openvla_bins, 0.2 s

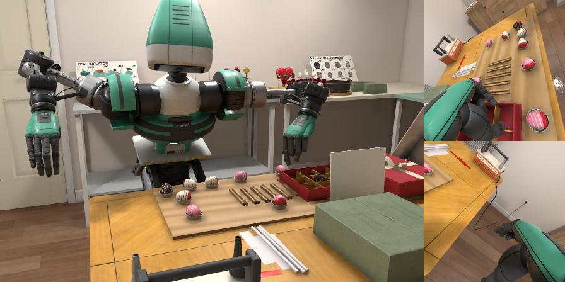R -406 58 978, 1 97 26, 34 24 -91, 96, tips 15 -12 123, 21 106 124, 4 106 125, -13 107 122, -28 104 102. L 248 57 1162, 1 97 26, 65 -20 73, 19, tips 15 -23 124, 15 -71 125, 7 -43 73, -10 -42 63, -22 -40 58. Base. Camera 435, -1 -97 -25

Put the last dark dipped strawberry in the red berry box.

128 128 128 128 128 128 255 128 128 128 128 128 128 128 128 128 128 128 128 128 128 128 83 131 116 129 146 131 51 128 128 128 128 128 128 129 128 129 128 129 129 129 128 129 128 128 128
